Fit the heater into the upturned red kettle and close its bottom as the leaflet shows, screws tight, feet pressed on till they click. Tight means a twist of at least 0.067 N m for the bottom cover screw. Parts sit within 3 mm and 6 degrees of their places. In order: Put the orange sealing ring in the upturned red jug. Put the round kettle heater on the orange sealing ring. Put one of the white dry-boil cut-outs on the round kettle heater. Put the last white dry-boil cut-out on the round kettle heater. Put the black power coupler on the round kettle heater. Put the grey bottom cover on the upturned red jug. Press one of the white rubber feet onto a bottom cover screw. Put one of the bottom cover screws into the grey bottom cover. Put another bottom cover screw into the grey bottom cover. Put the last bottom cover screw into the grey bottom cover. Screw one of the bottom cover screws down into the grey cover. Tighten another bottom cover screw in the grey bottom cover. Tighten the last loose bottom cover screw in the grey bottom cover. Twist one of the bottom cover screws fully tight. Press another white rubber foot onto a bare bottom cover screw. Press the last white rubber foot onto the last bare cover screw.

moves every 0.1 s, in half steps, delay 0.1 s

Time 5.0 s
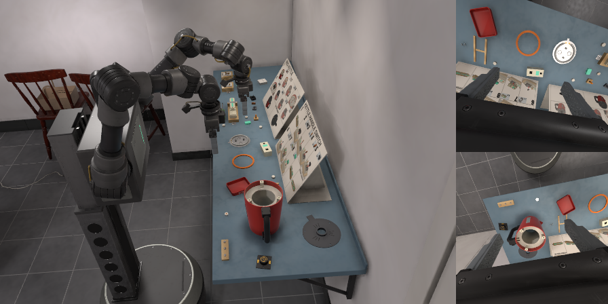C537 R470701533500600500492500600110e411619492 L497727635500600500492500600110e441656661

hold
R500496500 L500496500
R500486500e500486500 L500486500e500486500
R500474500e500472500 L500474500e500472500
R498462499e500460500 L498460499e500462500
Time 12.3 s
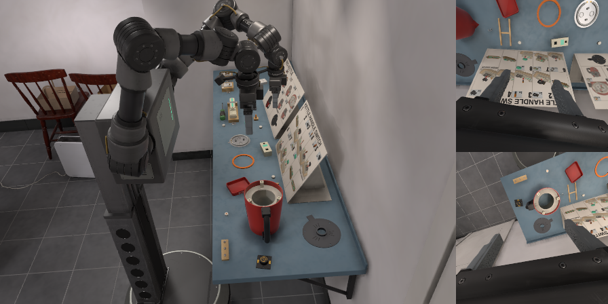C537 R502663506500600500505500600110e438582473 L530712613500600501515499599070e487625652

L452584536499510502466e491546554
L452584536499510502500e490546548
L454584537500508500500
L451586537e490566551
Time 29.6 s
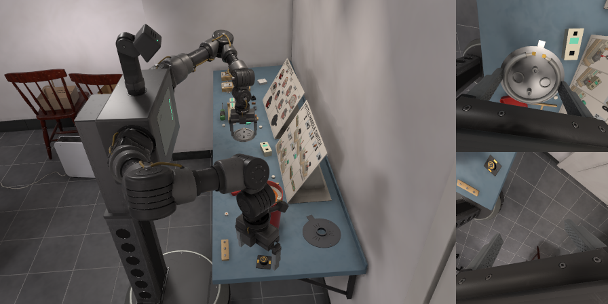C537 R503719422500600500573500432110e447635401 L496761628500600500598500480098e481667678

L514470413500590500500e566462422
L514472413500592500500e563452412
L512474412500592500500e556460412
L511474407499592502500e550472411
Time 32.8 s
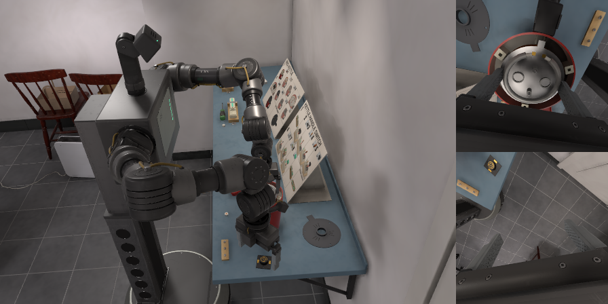C537 R503719422500600500573500432110e447635401 L512757524500600500400500497098e504659579

L499508502
L500508500
L500508500
L500508500
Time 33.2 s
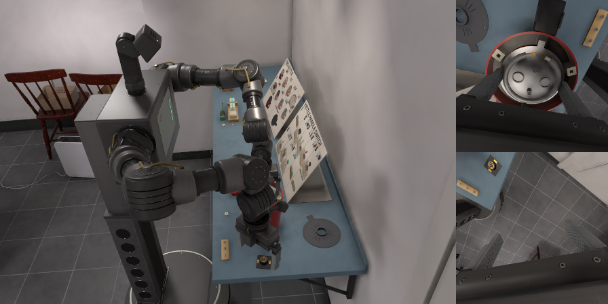C537 R503719422500600500573500432110e447635401 L512760524500600500400500497098e504661578

L499510502
L499508502
hold
L500498500
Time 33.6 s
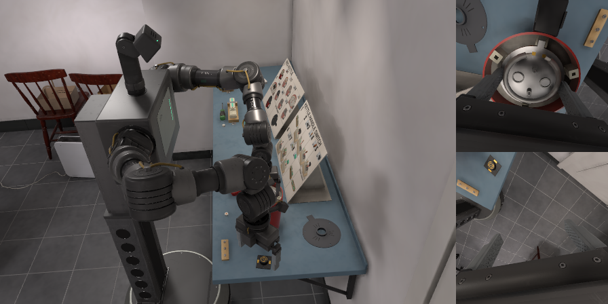C537 R503719422500600500573500432110e447635401 L512761524500600500400500497098e504662578

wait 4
L499498502
L499500502500500500514
L499500502500500500508
hold
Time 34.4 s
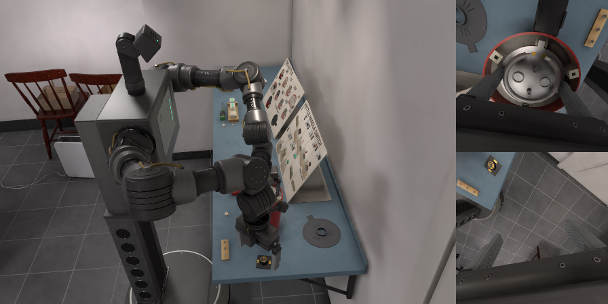C537 R503719422500600500573500432110e447635401 L512761524500600500400500497110e504662578

hold
hold
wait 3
R492516531500486500500 L500468500
R484532564500470500460 L500440507500498500500
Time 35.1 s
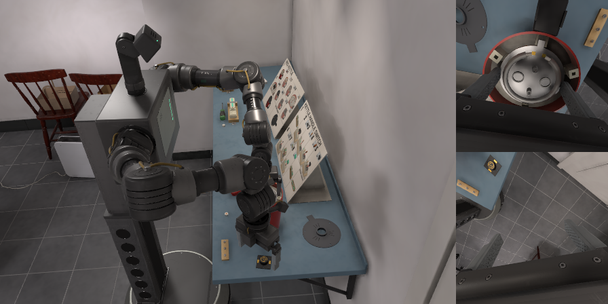C537 R502720424500600500575500434110e447636401 L512759524500600500400500497106e504661578

R477542585500462500460 L498444539500490500500
R475544592500458500460e537518513 L495470576502482501460
R476546597500456500460e547522516 L495492598500476500460
R477548600500456500460e558524524 L496510608500474500460
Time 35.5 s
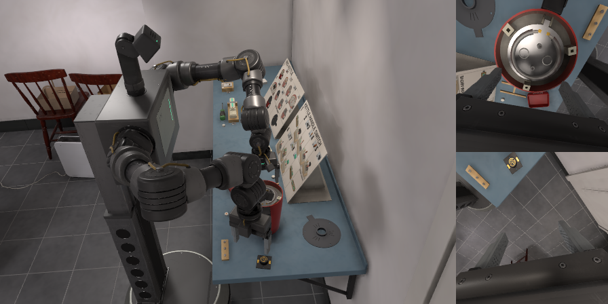C537 R497730443500600499592500460076e456639404 L511751538501600500401501485089e507654592

R478548595502458501460e564526533 L493518608499474502460
R476550594502460501464 L493518608501474503460
R474550593502462501500 L493516608502474501467
R475548596500464500500 L492516610500474500500
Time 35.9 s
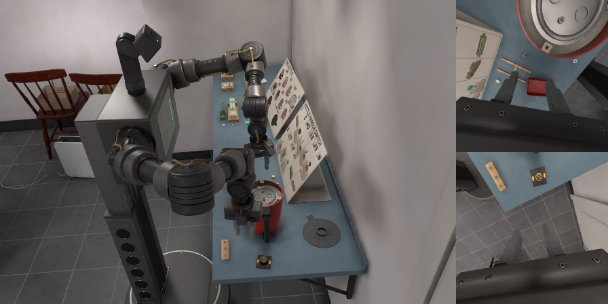C537 R493739461500600499599500486031e467642411 L510755558500600500405500469041e509656609

R475548596501464498500 L492516610500474500500
R476546597503464499500 L493516608502474501500e484506597
R475548596502464501500 L495516609502474501500e477504600
R474548593500468500500 L494514607500474500500e470508600
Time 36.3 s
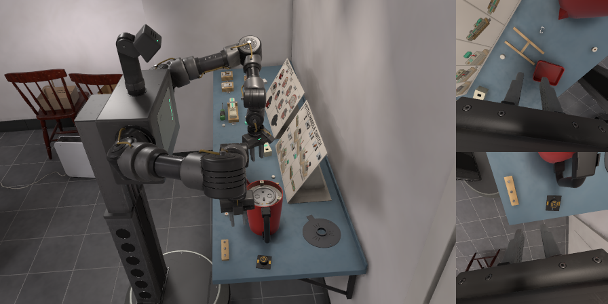C537 R487751484500600500599500516030e488650432 L509758584500600500414500449030e505659637

R476548594500470500500 L493516605500474500500e464510601
R476548594500470500500 L493516608500474500500e458512597
R476548594503472499500 L493516608500474500500e450512597
R474548593503474499500 L493516608502474501500e445512593
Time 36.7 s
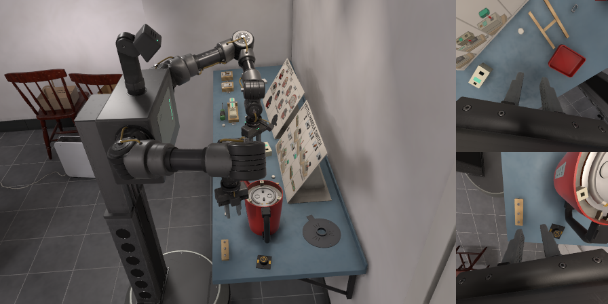C537 R482762504500600500593500537030e500659457 L507762607500600500426500433030e496661659

R474548593500482500500 L493516608502474501500e441514586
R477548593 L494516607500474500500e433522587
R477548593 L494516607500474500500e428530584
R476550594 L492516610500474500500
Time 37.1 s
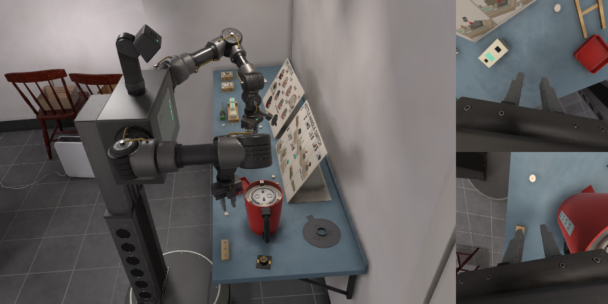C537 R477771522500600499589501545030e504668475 L506765628500600500438499421030e486664673

R477556585 L493516605501474498500
R480562573 L493516605503474499500
R487562544503498499500 L494514607502474501500
R496552517 L494514607500474500500
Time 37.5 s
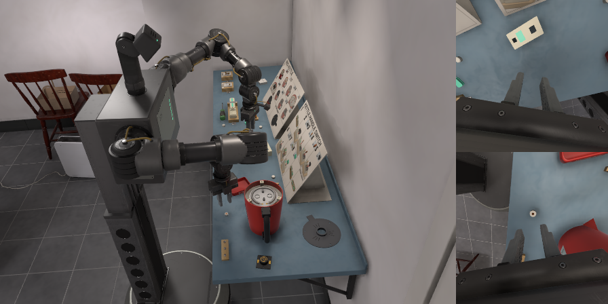C537 R472785540500600499589501545030e502684497 L504769654500600500457500410030e466669690

R499532502 L494516607500474500500
L494516607501474498500
L494514607501474498500
L493516608502474501500
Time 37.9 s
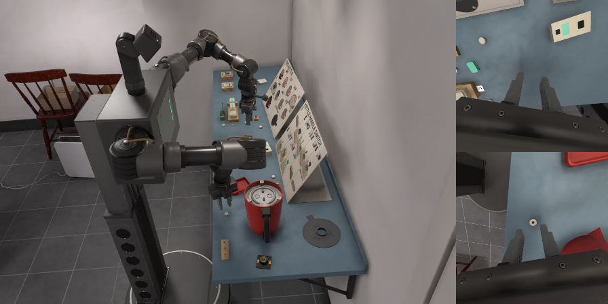C537 R472789540500600500589500545030e501687497 L503772674500600499473499404030e457672695

L494516607502474501500
L495516605501474498500
L494516607501474498500
L491514607503474499500
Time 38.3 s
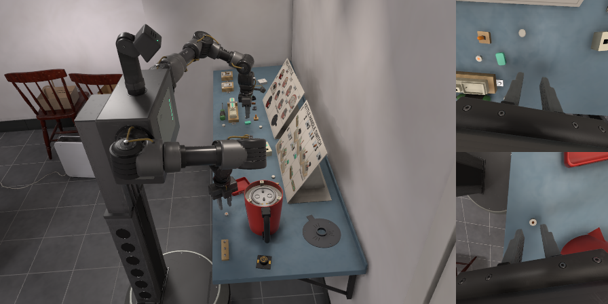C537 R472789540500600500589500545030e502687497 L502776697500600499492499400030e450674698

L491514607502474501500
L495516605500474500500
L497526599501474498500
L496538589503478499500
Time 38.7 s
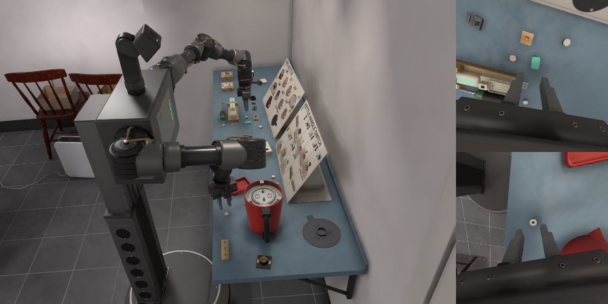C537 R472789540500600500589500545030e502687497 L500779720500600499512499401030e452677697

L497546555503486499500
L500548522
L501532503
hold
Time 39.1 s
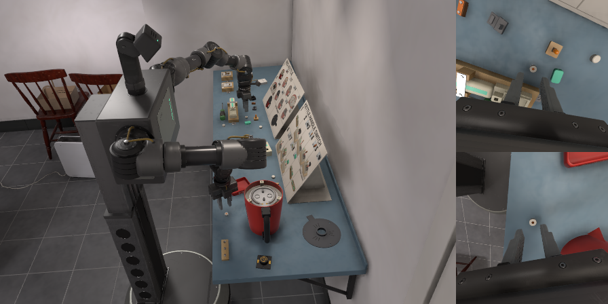C537 R472789540500600500589500545030e502687497 L500789730500600500521500402030e460687693

hold
hold
R502514501500516500500
R502530501500530500500
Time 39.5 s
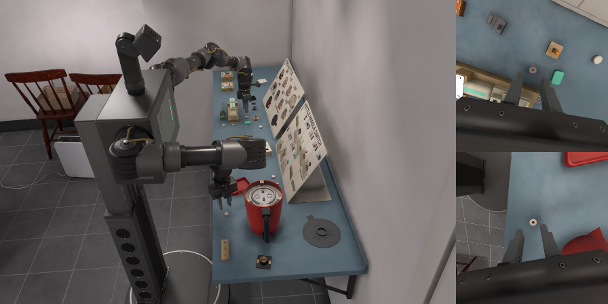C537 R472789540500600500590500544030e502687497 L500789730500600500520500402030e460687693

R501538498500526500500
R501536498500514500500
R500534500e492534497
R500530500500502500478e490540493
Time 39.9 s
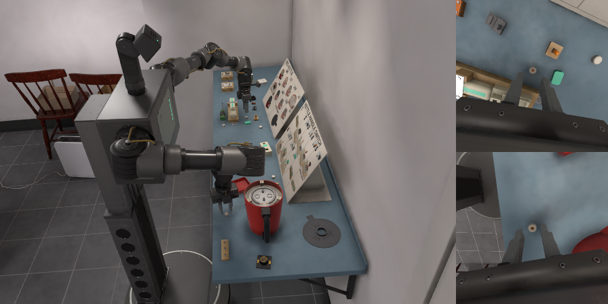C537 R473797540500600500596500529030e500694496 L500789730500600500520500402030e460686693

R500518500e494528491
hold
R501502498
hold
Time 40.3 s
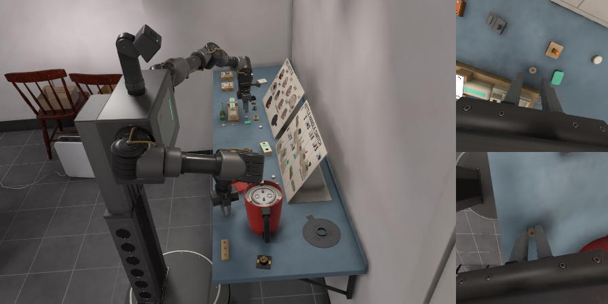C537 R473800540500600500596500529014e499699495 L500789730500600500520500402030e459687693

hold
R501468498
R501432498
R500404500
R498392499
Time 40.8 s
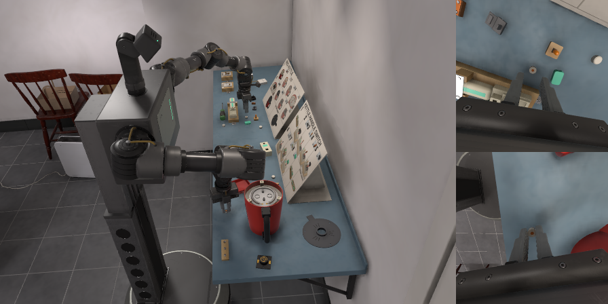C537 R473793540500600501596500529014e501694495 L500789730500600500520500402030e459687693

R498386499
R500386500
R506386499e501390498
R513392494497506501500e494376494
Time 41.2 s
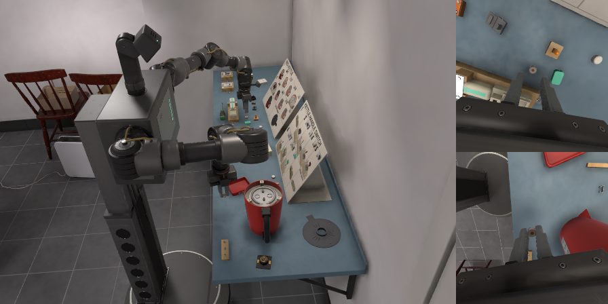C537 R473770540500600501596500529014e503675494 L500789730500600500520500402030e459687693

R531414489499532502500e491396477
R547442483499562502500
R568460478500582500500
R576476471500592500500 L501500498
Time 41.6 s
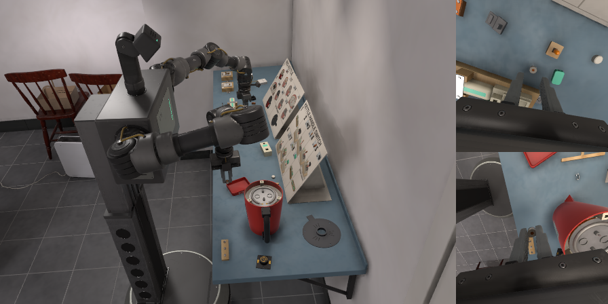C537 R481750538500600500600500498014e502653486 L499789730500600500520500402030e460686693

R581482472500594500500
R581482472500592500500
R581482472499594497500
R580484474499594497500e493478474
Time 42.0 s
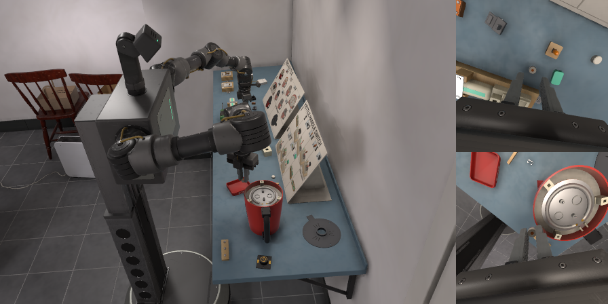C537 R498746532499600500575501434014e502653475 L500789730500600500520500402030e460687693

R577486474500592500500e492474483
R574494475500588500500
R559522479500570500500
R544548484499548497500
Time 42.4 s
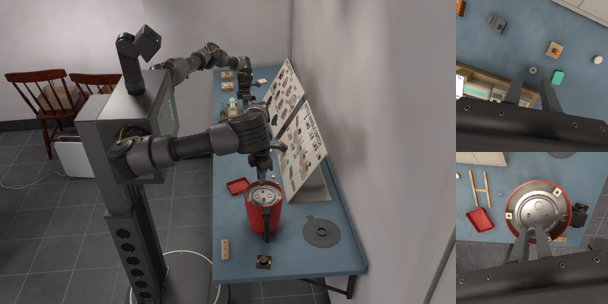C537 R514744527499600500519500402014e502652471 L499789730500600500520500402030e459687693

R525556490499524497500
R508546498
R497528501
hold
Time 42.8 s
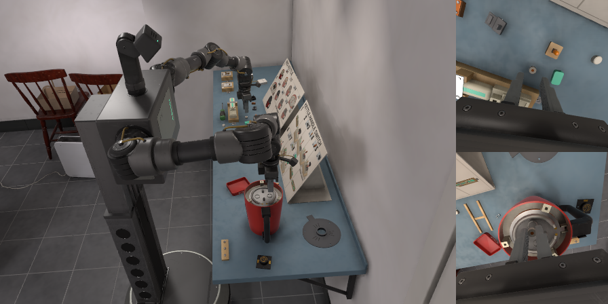C537 R519755525500600500503500400014e503660472 L500789730500600500520500402030e459687693

R498500499500500500500
hold
hold
R498504499
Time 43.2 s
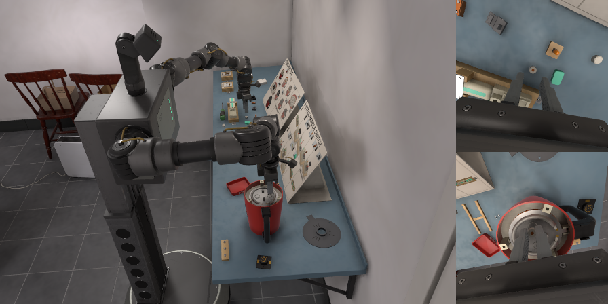C537 R518755525500600500503500400014e503660472 L500789730500600500520500402030e460687693

R499506497
R499508497
R498510499
R500510500
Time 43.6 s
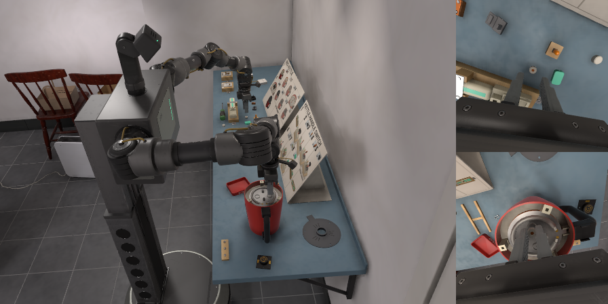C537 R518756525500600500503500400014e503661472 L500789730500600500520500402030e460687693

R500510500
R500508500
R500508500
R500510500
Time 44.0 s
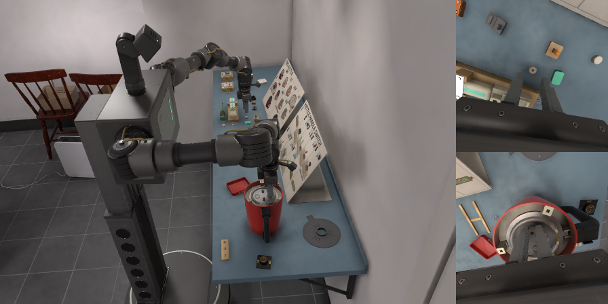C537 R518759525500600500503500400014e503662472 L500789730500600500520500402030e460687693

R498510499
hold
hold
R500500500
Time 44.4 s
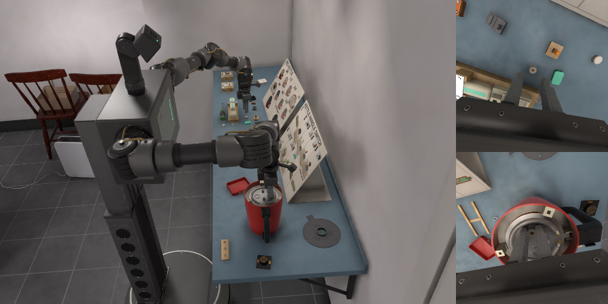C537 R518760525500600500503500400014e504664472 L500789730500600500520500402030e460687693

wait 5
R498500499500500500514
R498500499500500500506
hold
R501500498
hold
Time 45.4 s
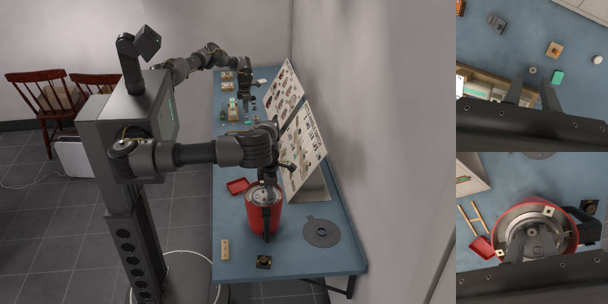C537 R518760525500600500503500400027e504663472 L500789730500600500520500402030e460687693

hold
hold
hold
L501518498
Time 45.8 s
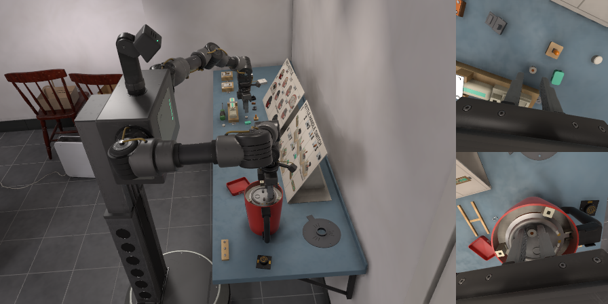C537 R518760525500600500503500400020e504664472 L500789730500600500520500402030e460687693

L501536498
L501540498
L501536498
L501532498
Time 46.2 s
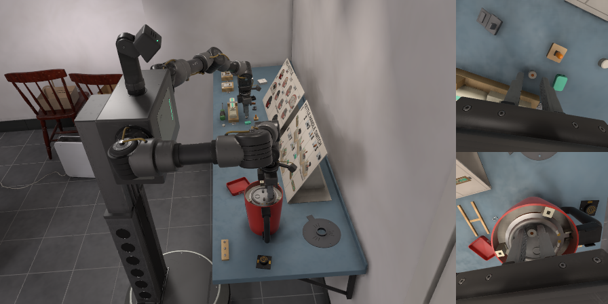C537 R518760525500600500503500400020e504663472 L500796730500600500520500402030e462691691

L500528500500500500478
L500516500
hold
hold
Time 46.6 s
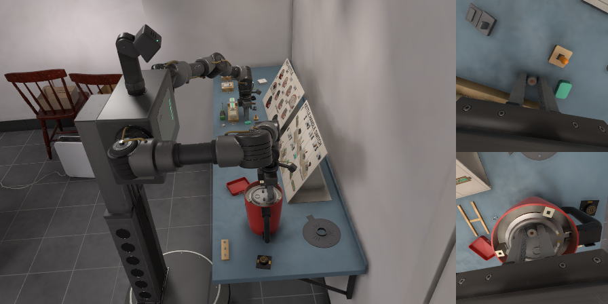C537 R518760525500600500503500400020e504663472 L500801730500600500520500402015e464697688

hold
hold
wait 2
R500470500 L500468500
R499440494500502500500 L499434497
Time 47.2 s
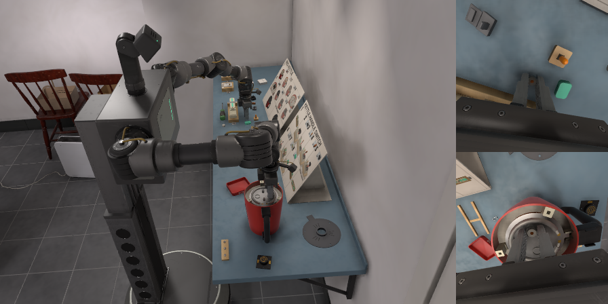C537 R518758525500600500503500400020e503662472 L500799730500600500520500402014e463695689

R493428467500508500500 L497410483
R487436436500514500500 L497404465
R486452412500520500500e476458417 L500416435500502500500
R485466399500524500500e468452411 L504434411
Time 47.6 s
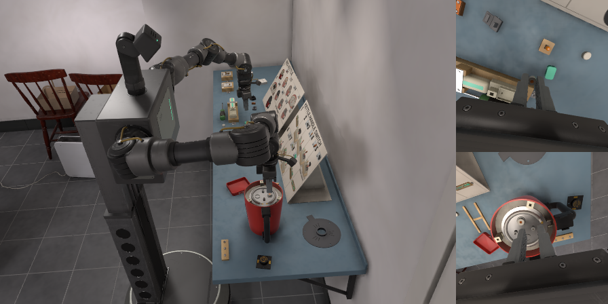C537 R517746516500600500496500400020e501655464 L500782725501600501520500402014e456682695

R484472398502524501500e462458412 L503452401499502502500
R485470399499524502500 L504462397499502502500
R485472399499524502500 L504468397499502502500
R484472398500524500500 L503468394497504501500
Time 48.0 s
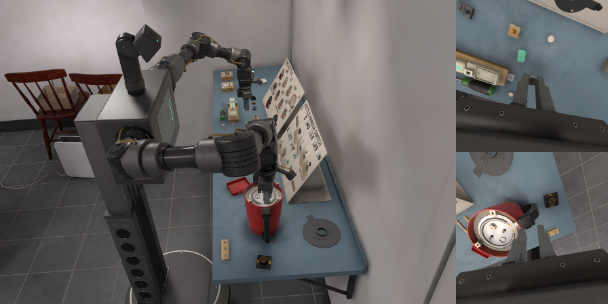C537 R513739492500600500476500403020e491645440 L501771702500600501518501402014e446675700

R485472396500524500500 L502468391
R485472396499524502500 L502466391
R484472398499524502500 L504466392499502502500e528484490
R485470399500524500500e432476433 L503468394e539482485
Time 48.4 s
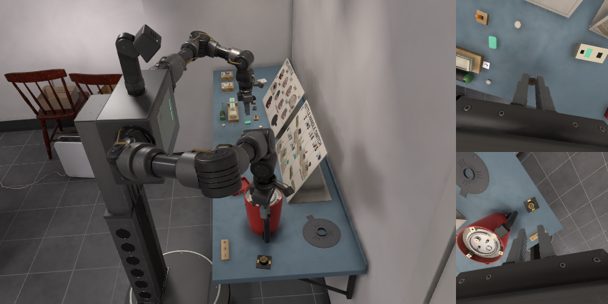C537 R510732469500600500459500409020e478644421 L502764679501600501516500401014e449672699

R485472399500524500500e429470444 L502470396499502502500e547484480
R484470398500524500500e430482446 L503470394500504500500
R483470400499524502500 L503472394e561476469
R485472399497524501500 L504472392499502502500e569468462
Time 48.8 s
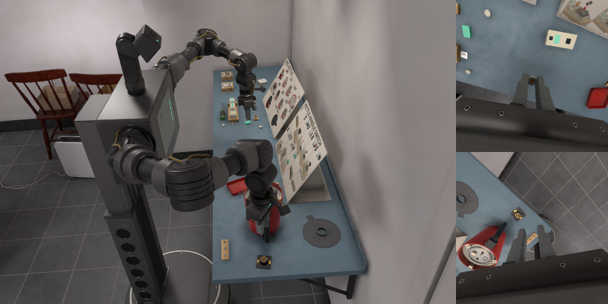C537 R507726448500600501443501418020e463640408 L502758656501600501514501401014e460668694

R485474399498524499500 L504476392499502502500e573464452
R484474401500524500500e438496466 L504478392e575464444
R487474415499520502500e452486478 L504478392499502502500e577468438
R490478431497516501500e467490485 L502480391497504501500e577474431
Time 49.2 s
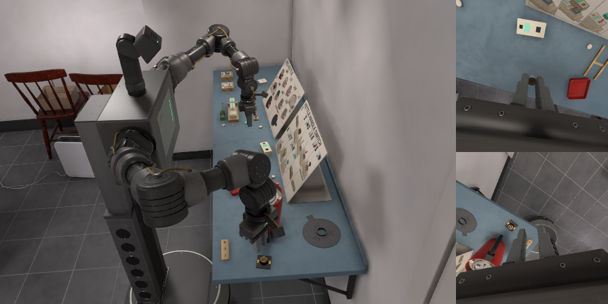C537 R504721429500600501431501428020e452640402 L503753636500600501513501401014e472663685

R494490462 L501486393e572482423
R499494487500504500500 L504486392500504500500
L504488392
R502500501 L502490391e562470402
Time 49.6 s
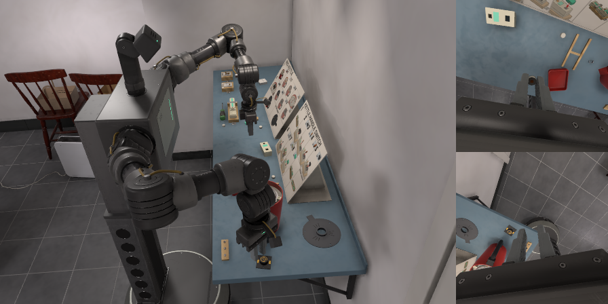C537 R503719422500600501427500432020e447639399 L504750613500600501511501401014e489658669

L502492391497502501500e553466394
L502492391498504499500e547478397
L501494393e541492395
L504498392500502500500e536498392
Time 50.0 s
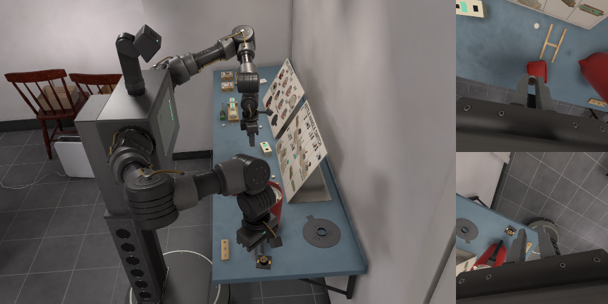C537 R503719422500600501427500432020e447639400 L504748586501600501509501400014e503652640

L504500392499504502500e528502396
L502500391e521504396
L502498388498502499500e515504395
L502498391498502499500e508502397
